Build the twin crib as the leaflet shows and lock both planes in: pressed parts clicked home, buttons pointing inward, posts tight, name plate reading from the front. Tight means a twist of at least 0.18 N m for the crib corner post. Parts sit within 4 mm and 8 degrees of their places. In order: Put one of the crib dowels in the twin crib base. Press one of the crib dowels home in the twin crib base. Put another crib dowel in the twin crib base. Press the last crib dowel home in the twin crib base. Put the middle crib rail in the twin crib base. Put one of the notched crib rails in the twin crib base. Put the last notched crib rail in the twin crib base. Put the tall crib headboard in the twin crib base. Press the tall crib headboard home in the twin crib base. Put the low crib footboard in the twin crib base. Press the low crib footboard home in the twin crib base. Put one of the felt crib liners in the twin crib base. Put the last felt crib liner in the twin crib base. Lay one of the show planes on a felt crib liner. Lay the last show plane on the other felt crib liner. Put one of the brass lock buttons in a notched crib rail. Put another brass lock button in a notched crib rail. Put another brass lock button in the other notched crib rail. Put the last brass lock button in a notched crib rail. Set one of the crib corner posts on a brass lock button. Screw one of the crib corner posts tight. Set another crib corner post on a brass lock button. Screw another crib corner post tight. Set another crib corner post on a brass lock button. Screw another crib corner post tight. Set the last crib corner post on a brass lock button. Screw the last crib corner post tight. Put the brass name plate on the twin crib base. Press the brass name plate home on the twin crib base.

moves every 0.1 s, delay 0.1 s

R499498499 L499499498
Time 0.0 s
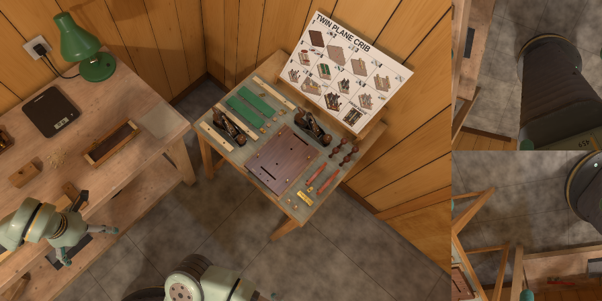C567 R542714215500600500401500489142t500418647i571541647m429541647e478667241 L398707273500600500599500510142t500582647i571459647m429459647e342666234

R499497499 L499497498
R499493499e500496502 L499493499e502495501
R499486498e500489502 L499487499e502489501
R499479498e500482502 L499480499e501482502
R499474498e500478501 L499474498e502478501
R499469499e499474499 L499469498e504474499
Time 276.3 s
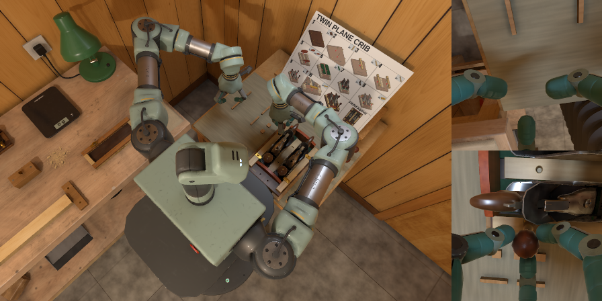C567 R555758384520597490407516467025t500478646i517509647m483511646e576682330 L502749412500600500591500459040t500528633i524486632m476486633e434675421

Rt500504499i493498497m505496498
Rt500515494i481491489m517490490
Rt500523488i471485479m528484480
R501498499500501500500t500524486i469483475m531482476
R500498499500507500500t500523487i469483476m530482477
R500498499500513499500
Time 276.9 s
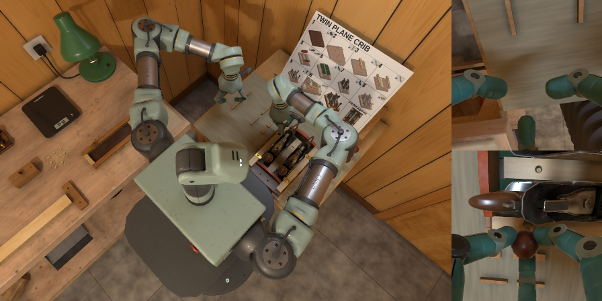C567 R555758384520597490407516468020t500481645i515508646m485509646e576682330 L502749412500600500591500459040t500528633i524486632m476486633e434675421

R500497499500518499500m529482478
R501497499500520499500
R501497498500520500500
R501497498501520500500i467486477m525480480
R501497497501520500500
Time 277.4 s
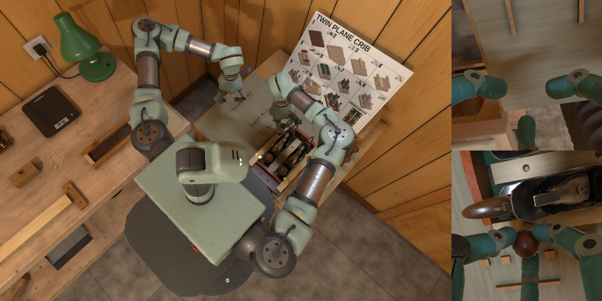C567 R555758384517597485402516492019t500481645i517505646m488512645e575684331 L502749412500600500591500459040t500528633i524486632m476486633e434675421

R501497497500520500500i466488476m523478480
R500497497500516500500
R500497497500511500500i465489476m522477480
R500497497500508499500i464489475
R500497497500507500500
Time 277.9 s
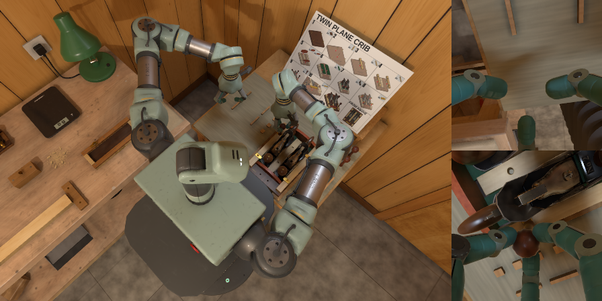C567 R555758384513597482403516518019t500481645i517505646m489512645e574685331 L502749412500600500591500459040t500528633i524486632m476486633e434675421

R500497497500508500500
R500498498500498500500i464490475m522476480
hold
Rt501522488i464491475m522474480
R500498498
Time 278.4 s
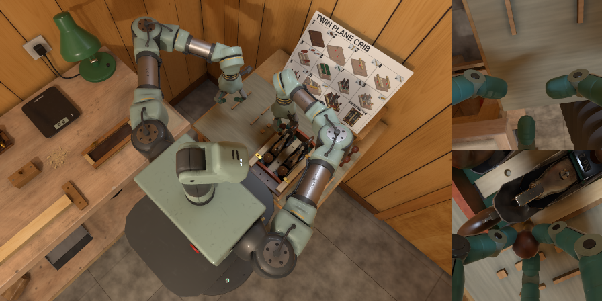C567 R555758384512597481403516520019t500481645i516505646m488512645e574686331 L502749412500600500591500459040t500528633i524486632m476486633e434675421

hold
R500498498500500500500t500514494i476494487m516487490
R500497498501497500500t500502499i496499499m503497499
R500497498501494500500t500499500i501501500m499500500
R500497498500491500500t500499500i501501500m499500500
R500498498500487499500
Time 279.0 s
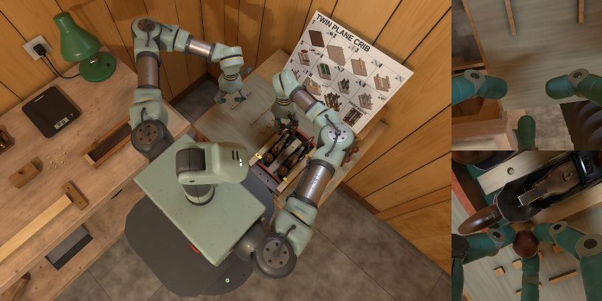C567 R555758384513598483402516515023t500479646i518507647m486513646e575685331 L502749412500600500591500459040t500528633i524486632m476486633e434675421

R500498498500479499500
R500498498500472500500i499499499m501499499
R500498497500469500500t500500499
R499499497500472500500i498498499
R500499497500483500500i498498499m502499499
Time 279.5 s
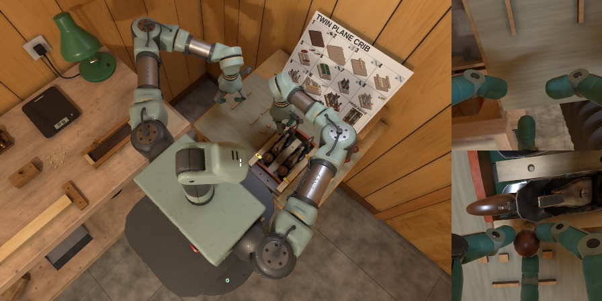C567 R555758384519597488404516478025t500479645i519508647m485513646e576683330 L502749412500600500591500459040t500528633i524486632m476486633e434675421

R500499498500493500500i498498499
hold
hold
Rt500503502i498502500m497497501
Rt500508502
Rm497498501
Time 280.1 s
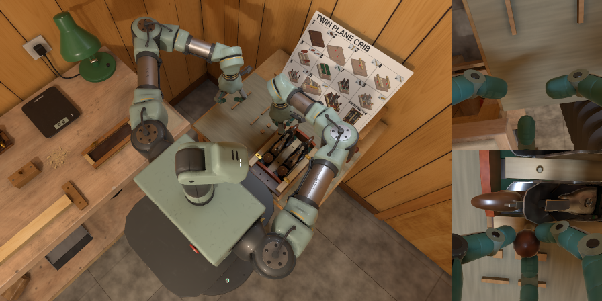C567 R555758384521597490407517468024t500480646i518508647m484512646e576681330 L502749412500600500591500459040t500528633i524486632m476486633e434675421

Rt500504497i488495495m511493495
Rt500512491i476487486m525487485
Rt500521485i467481475m534482475
R499498499500502500500i469483476m532484476
R500497499500509500500t500521487i469485477m531485478
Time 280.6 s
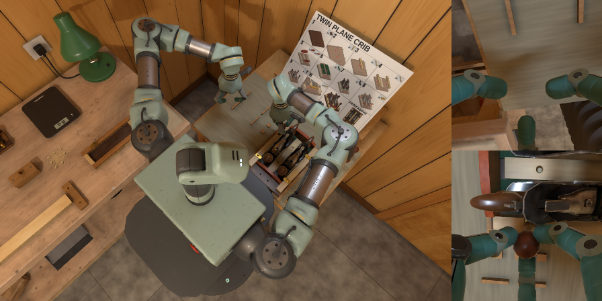C567 R555758384520597490407516468020t500482645i516506646m485509645e576682330 L502749412500600500591500459040t500528633i524486632m476486633e434675421

R500497499500515500500
R500497499500519500500
R500497499500520500500
R500497498500520500500
R500497498500520499500i466489477m527482479
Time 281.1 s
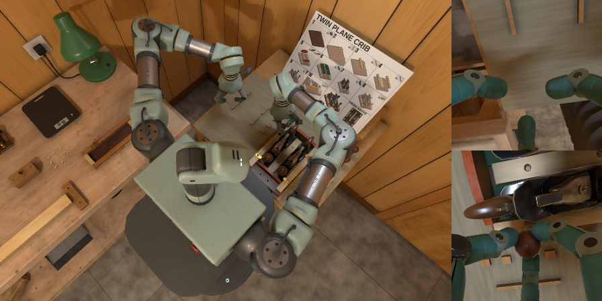C567 R555758384517597485402516492020t500483645i519504646m488513645e575683330 L502749412500600500591500459040t500528633i524486632m476486633e434675421

R499497497500520499500i465490477m525481480
R499496497500520500500
R499496497500520500500t500519489i463492476m523479480
R499496497500517500500
R498496498500511500500i462494476m522476480
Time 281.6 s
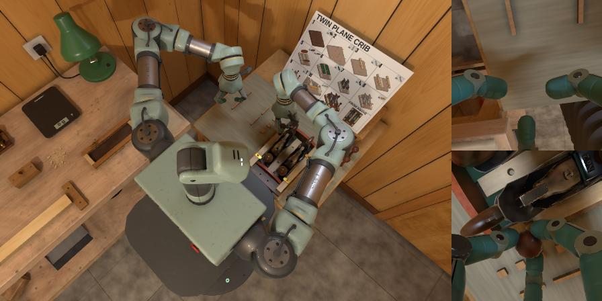C567 R556758384512597481404516523020t500484644i519502646m491516644e575685331 L502749412500600500591500459040t500528633i524486632m476486633e434675421

R498496498
Ri462496476m520474480
hold
Ri462498477m520472480
R498496499500499500500t500512494i475496487m516485489
R498496499500497500500t500502499i496500499m503497499
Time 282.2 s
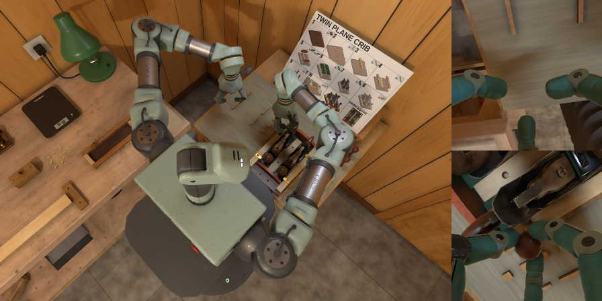C567 R556758384511598481406516529019t500483644i518501645m490516644e575686331 L502749412500600500591500459040t500528633i524486632m476486633e434675421

R498496498500494500500t500499500i501501500m499501500
R498497498500491500500t500499500i501501500
R499497498500486500500
R499498498500476499500
R499498498500466499500t500502499
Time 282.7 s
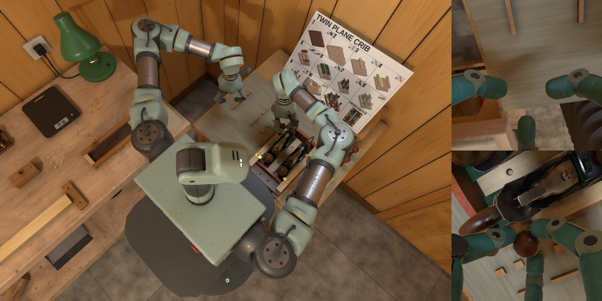C567 R555758384512598482403516519025t500479645i520501646m489517645e575685331 L502749412500600500591500459040t500528633i524486632m476486633e434675421

R499499497500461500500t500503498i499500499
R500499497500465500500
R500499498500478500500
hold
Rt500504499i500496499
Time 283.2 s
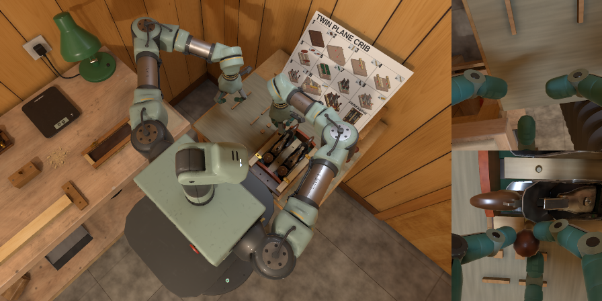C567 R555758384520597490406517469024t500480644i519505646m489517645e576681330 L502749412500600500591500459040t500528633i524486632m476486633e434675421

Ri500495499
hold
R500499498t500496502i498504501m497491502
Rt500495502i499505501
Rt500499501i496503500m497493501
Rt500511496i483494492m512489492
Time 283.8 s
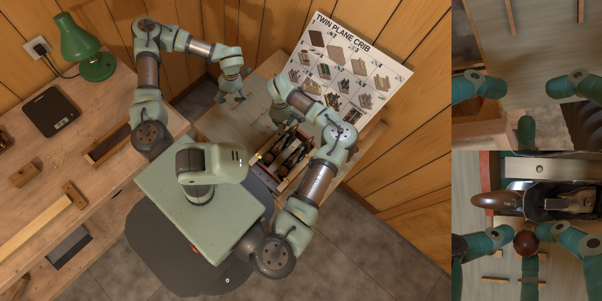C567 R555758384521597490407517468026t500477646i519509647m485512647e576681330 L502749412500600500591500459040t500528633i524486632m476486633e434675421

Rt500522489i473486482m524484482
Rt500524487i469483477m529481477
R501498499500503500500t500520489i473485481m526483481
R501498499500509500500t500522488i471483478m528482478
R501498499500514500500
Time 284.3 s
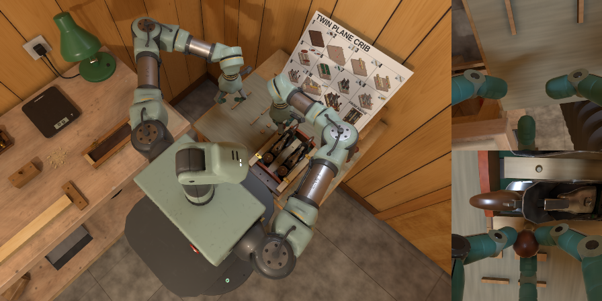C567 R555758384520597490406516470020t500481645i516508645m486510645e576681330 L502749412500600500591500459040t500528633i524486632m476486633e434675421

R501498499500518500500t500521488i470484478
R501497499500519500500m526481479
R501497498500520500500
R501497498500519500500i468487477m523479480
R501497497500520500500
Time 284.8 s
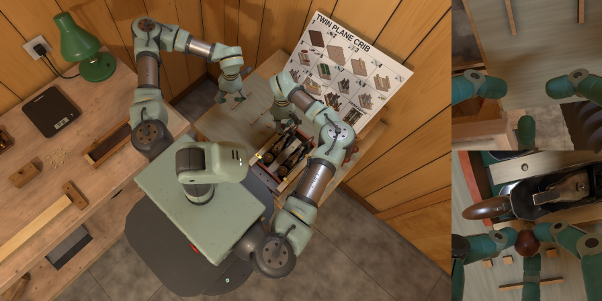C567 R555758385516597485401516496020t500482644i518505646m490513645e575683331 L502749412500600500591500459040t500528633i524486632m476486633e434675421

R500497497500518499500i466489477m520477481
R500497498501514499500i465490477m520476481
R500497498500510500500i465491477m519474481
R500497498500508500500
R500497498500507500500i464493477m518472481e497507502
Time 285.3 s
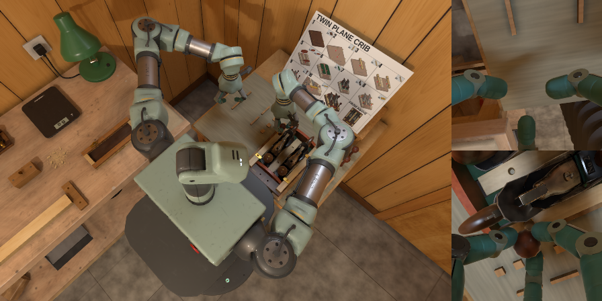C567 R555758384513597482403516518020t500482644i518503645m491515644e574684331 L502749412500600500591500459040t500528633i524486632m476486633e434675421

R500497498500507500500
R500497498500507500500i464495477m517471481
R500497498500507500500
R500497498500507499500t501521489i463496477m517470481
R500497498500507499500
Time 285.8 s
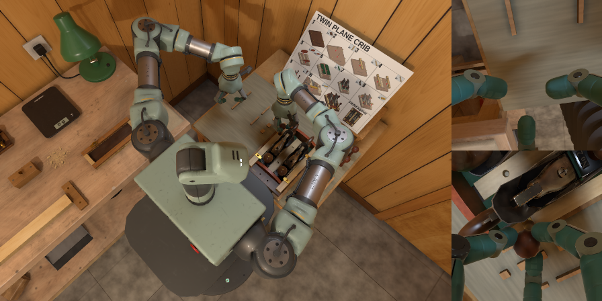C567 R555758384511598481405516526019t500482644i518504645m491514644e575686331 L502749412500600500591500459040t500528633i524486632m476486633e434675421

R500498498500499500500t501521488i463497476m516469480
hold
hold
Rt501521488i463497476m517468479
hold
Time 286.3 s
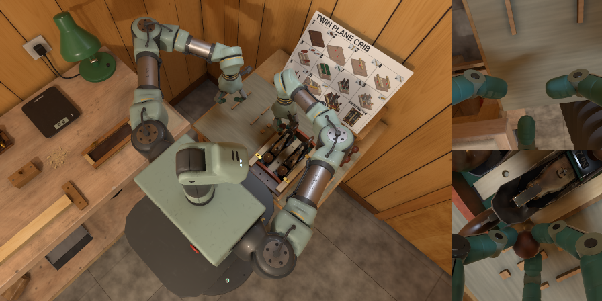C567 R555758384511598481405516526019t500482645i517504645m489514645e575686331 L502749412500600500591500459040t500528633i524486632m476486633e434675421

Rt501516492i470496483m515475485
R500498498500498499500t500506498i490498496m506493497
R500497498499495499500t500499500i501500500m499500500
R500497498499492499500i500501500m499500500
R499498498500489500500
R499498498500480500500i499500499
R499498498500471500500
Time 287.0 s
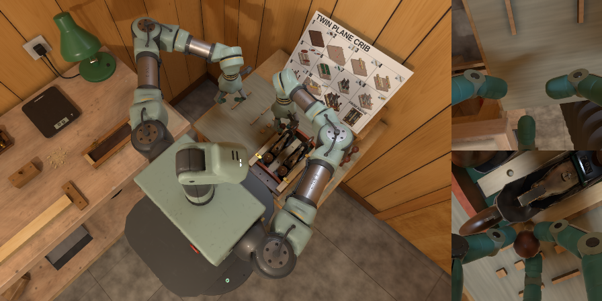C567 R555758384513597481403516517024t500479645i519505646m488516645e574685331 L502749412500600500591500459040t500528633i524486632m476486633e434675421

R499498497500465500500m502499499
R499499497500465500500i498498499
R500499497500475500500t500502499
Ri498498499m503498499
Ri498498499
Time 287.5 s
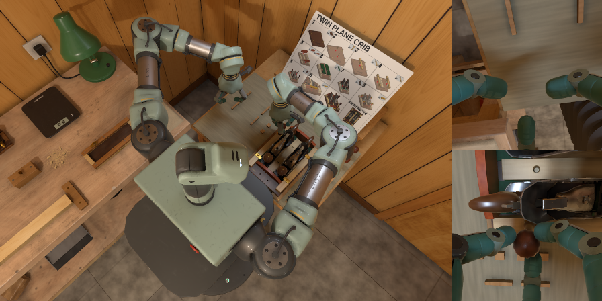C567 R555758384520597489406517470024t500479645i519506646m487515645e576682330 L502749412500600500591500459040t500528633i524486632m476486633e434675421

Ri497498499
Rt500502499
Rt500501500i493501498m501492498
Rt500510496i482494492m513485492
Rt500519490i472488482m523480482
Rt500523488i470485479m528480479
R500498499500501500500i472486480
R500498499500507500500
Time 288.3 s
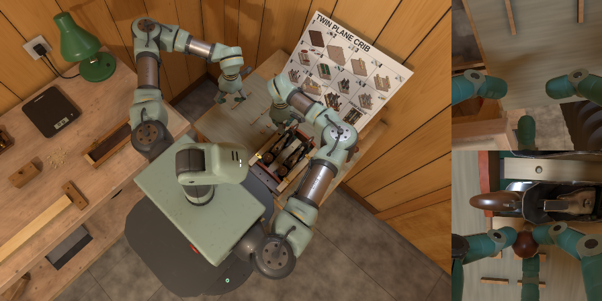C567 R555758384520597490407516468020t500481645i516506645m488513645e576682330 L502749412500600500591500459040t500528633i524486632m476486633e434675421

R500498499500514500500
R500498499501518500500i472486480m526480480
R500498499500519500500
R501498499500520500500t500519489i473489482m521481483
R501498499500520500500t500515492i476492486m515482488
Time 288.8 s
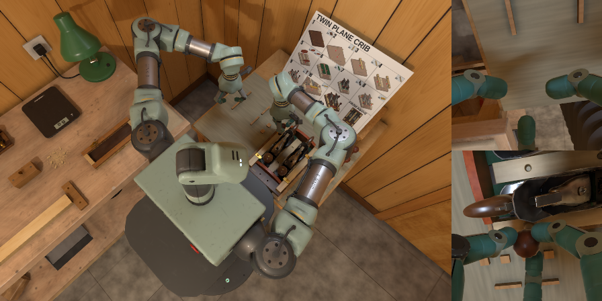C567 R555758384517597486402516490020t500481645i518503645m491515644e575683330 L502749412500600500591500459040t500528633i524486632m476486633e434675421

R500498498500520500500t500518491i472492484m516480486
R500497498500520500500t500520489i469491480m518477483
R500497498500520500500t500521488i468491479m519475482
R500497499500519499500i469493480m518474482
R500497500500513499500i469495481m517473482
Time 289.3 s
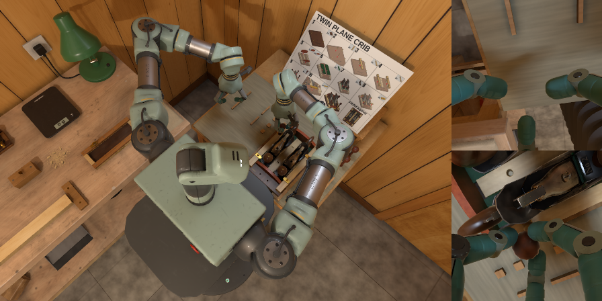C567 R555758384512597481404516521019t500482644i517500644m494517643e574685331 L502749412500600500591500459040t500528633i524486632m476486633e434675421

Rm516472482
Ri468497481m514471483
hold
Ri467498480m513469483
Rt500516492i474495485m512476487
Rt500506498i491499497m505493497
Rt500499500i501500500m499500500
Ri501501500m499500500
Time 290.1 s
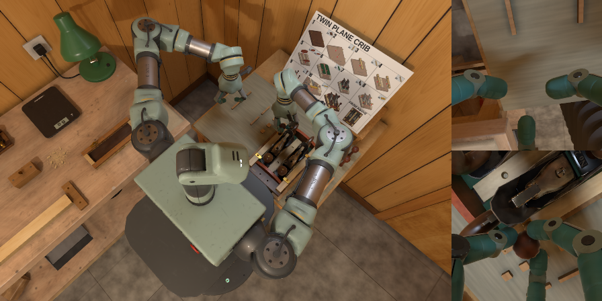C567 R555758384511597480406517529021t500481645i519499645m495518643e574686331 L502749412500600500591500459040t500528633i524486632m476486633e434675421

R499497498500497500500
R499498498500482500500i498501499
R499495497500467500500
R499477497500470500500
R501459497500482500500t500502499i497499499
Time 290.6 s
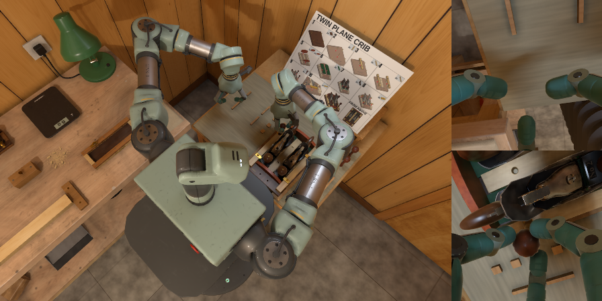C567 R555757384516597483401517504024t500479645i520500645m493518644e574684331 L502749412500600500591500459040t500528633i524486632m476486633e434675421

R510459493501480501500
R519473488501467502500t500500501i501506501m493498502
R526488483501455503500t500498502i502509502m490496503e531489475
R529494483501451503500i502509502m489496503
R529496482500450503500t500498501i501506501m493497501
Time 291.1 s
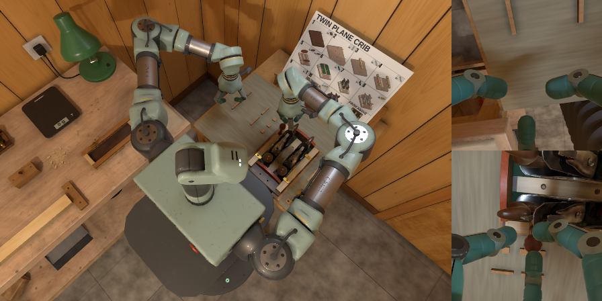C567 R562744381519598494411515457024t500480645i519506645m487514645e582672325 L502749412500600500591500459040t500528633i524486632m476486633e434675421

R529497483500450503500t500498501m496498501
R529497483499450503500i500502501
R529498483499449503500m498499500
R529498483499449503500m499499500
R530498483499449503500
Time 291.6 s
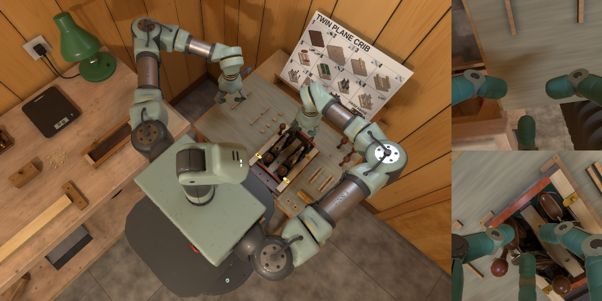C567 R575744374514599507469511406028t500478647i520511647m481512646e596669310 L502749412500600500591500459040t500528633i524486632m476486633e434675421

R530498483498450502500
R530498484498449502500
R529498484497449502500
R529499484497449501500
R529500484497449500500
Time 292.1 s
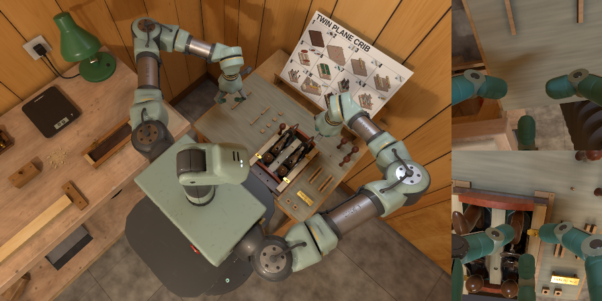C567 R589743367503599510546507412028t500478647i520511647m481511646e605667296 L502749412500600500591500459040t500528633i524486632m476486633e434675421

R529500485498449500500
R529502484497449500500
R529503484497449499500
R529505484497449498500
R528506485498449498500
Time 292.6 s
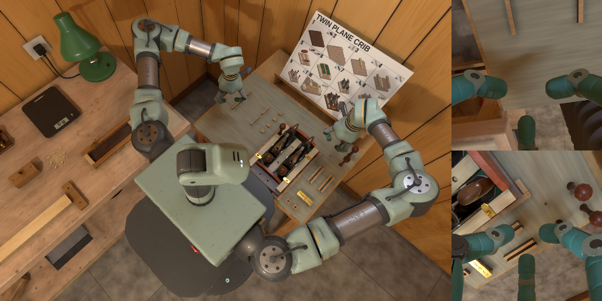C567 R602745360497600505596504472028t500478647i520511647m481511646e608666289 L502749412500600500591500459040t500528633i524486632m476486633e434675421

R528509484498449498500
R528512484499449498500
R528519484499450497500
R526525485499453497500
R519530489499465498500
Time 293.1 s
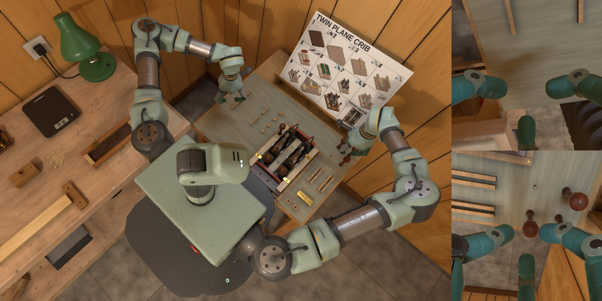C567 R616751354499600501587501549028t500478647i520511647m481511646e609668286 L502749412500600500591500459040t500528633i524486632m476486633e434675421

R511529493500478499500
R504520496
hold
hold
R499498499500500499500
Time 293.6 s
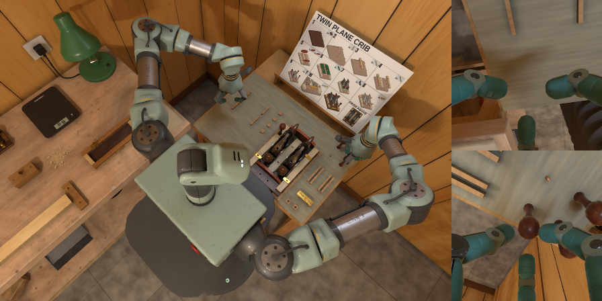C567 R620761351500600500571500571028t500478647i520511647m481511646e610674286 L502749412500600500591500459040t500528633i524486632m476486633e434675421

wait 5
R499498499
hold
hold
R499499499
hold
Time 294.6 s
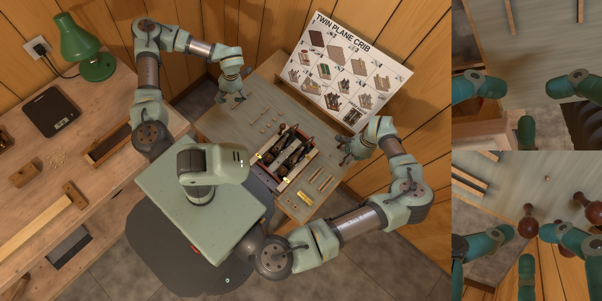C567 R620761352500600500571500571028t500478647i520511647m481511646e610674287 L502749412500600500591500459040t500528633i524486632m476486633e434675421

hold
R499507500t500494500i505503500m495503500
R500516501501499501500
R500522500
R500520499
R499512499
hold
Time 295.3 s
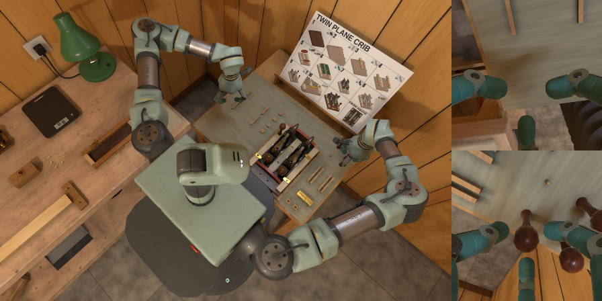C567 R620766352499600500570500571039t500472647i524513647m476514646e609679288 L502749412500600500591500459040t500528633i524486632m476486633e434675421

hold
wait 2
Rt500504500i495498500m503498500
Rt500511500i490495500m510495500
Rt500504499i495497498m504498499
Rt500502500i497498500m502499500
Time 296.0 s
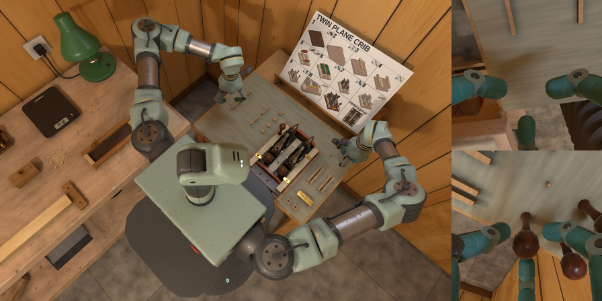C567 R620769352500600500570500571033t500476647i521512647m478512647e609680288 L502749412500600500591500459040t500528633i524486632m476486633e434675421

Rt500501500i499499500m501499500
Rt500505499i494497499m505497499
Rt500503500i497499500m502499500
Ri497499499m502499499
Rt500504498i494497497m506497497
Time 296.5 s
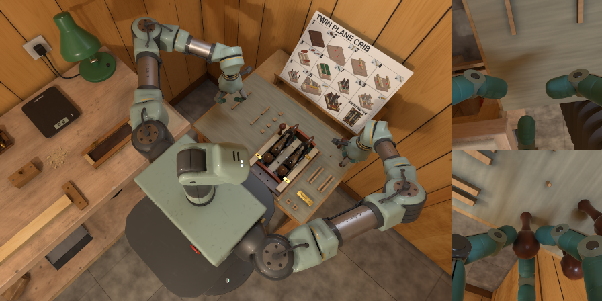C567 R620769352500600500570500571023t500480646i516509647m482510646e609680288 L502749412500600500591500459040t500528633i524486632m476486633e434675421

Rt500508496i490494494m510494495
R499497499i490494494m510494495
R499487499i490494495
R498473499500499500500
R494454499500498500500i491495496
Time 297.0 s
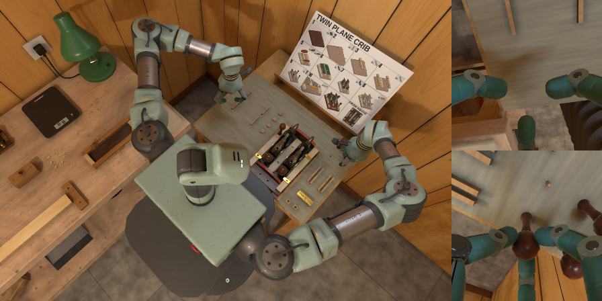C567 R620768352499600500570500571021t500481646i515509646m483510646e609679288 L502749412500600500591500459040t500528633i524486632m476486633e434675421

R486442500500495500500
R473438501500491500500
R460442501500487500500
R447453502499483500500
R438464503499480500500
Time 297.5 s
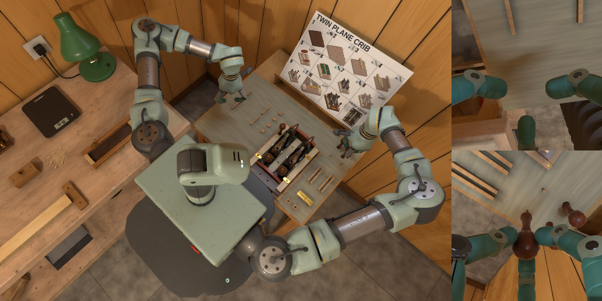C567 R612744353500600501562499578021t500481646i515509646m483510646e609663285 L502749412500600500591500459040t500528633i524486632m476486633e434675421

R431477505499477500500
R428486505500476500500
R427494504500475501500
R427497504500475501500
R427500504500475501500
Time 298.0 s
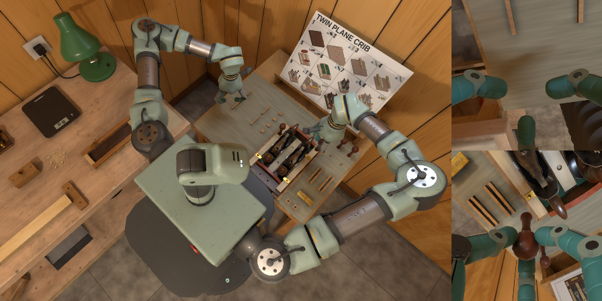C567 R581734355501600500531500595021t500481646i515509646m483510646e603653292 L502749412500600500591500459040t500528633i524486632m476486633e434675421

R427501504500476500500
R427505504500476500500
R429510503500476501500
R434520503500478501500
R443529502500481501500
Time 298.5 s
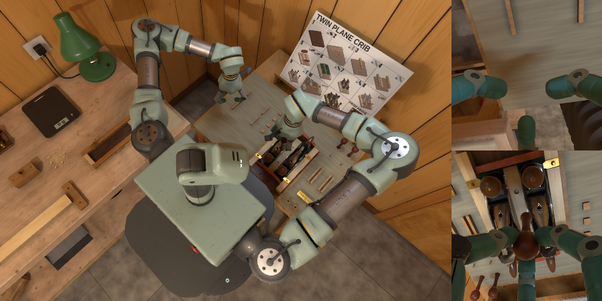C567 R547736358501600500492500600021t500481646i515509646m483510646e592652309 L502749412500600500591500459040t500528633i524486632m476486633e434675421

R461533501500487500500
R480531500500493501500
R494520499
R499509498501499501500
hold
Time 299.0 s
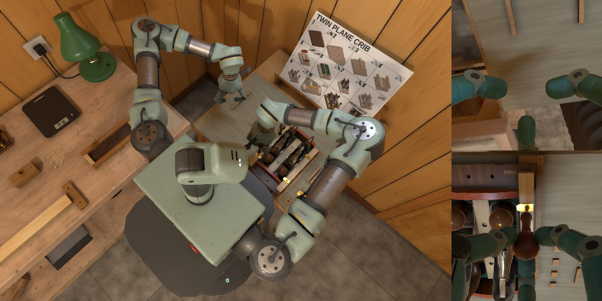C567 R531749359500600499473501596021t500481646i515509646m483510646e583661322 L502749412500600500591500459040t500528633i524486632m476486633e434675421

hold
hold
hold
R500501499
R500503499
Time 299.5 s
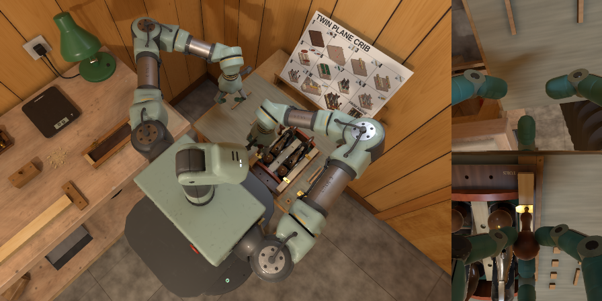C567 R531750359500600500473500596021t500481646i515509646m483510646e583662322 L502749412500600500591500459040t500528633i524486632m476486633e434675421

R500504498
R500504498
R500504498
R500505499
R500504499
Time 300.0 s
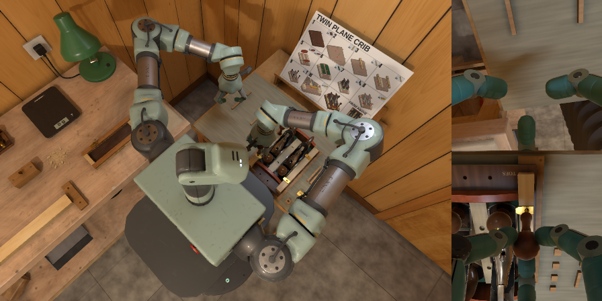C567 R531752359500600500473500596021t500481646i515509646m483510646e583663322 L502749412500600500591500459040t500528633i524486632m476486633e434675421

R500504499500500499500
R500504498
R499505498
hold
R500502499
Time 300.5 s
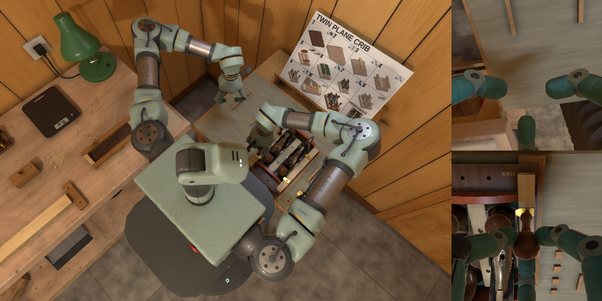C567 R531754359501600500473500596021t500481646i515509646m483510646e583665323 L502749412500600500591500459040t500528633i524486632m476486633e434675421

R500501499
R500501498
R500501498
hold
R500501499
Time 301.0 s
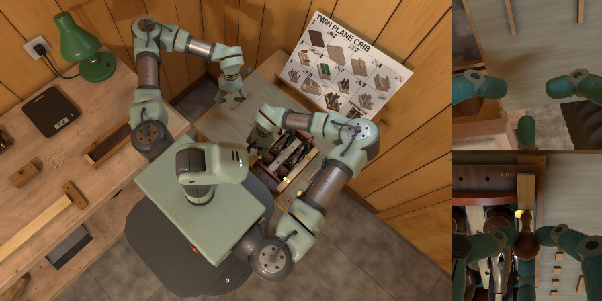C567 R531756359501600500473500596021t500481646i515509646m483510646e583666324 L502749412500600500591500459040t500528633i524486632m476486633e434675421

R500501499
R500502498
R500502498
R500502498
hold
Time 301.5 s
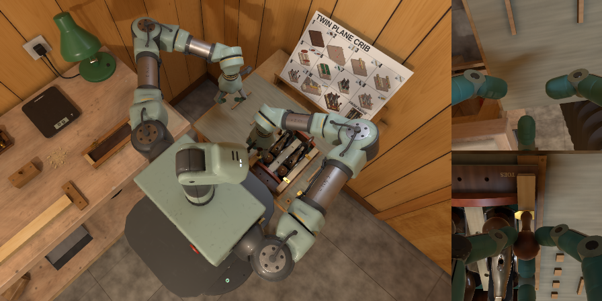C567 R531757359501600500473500596021t500481646i515509646m483510646e583667324 L502749412500600500591500459040t500528633i524486632m476486633e434675421

hold
hold
R501500499500504501500
R501500499500522501500
R501500498500543500500
R501500498500558499500
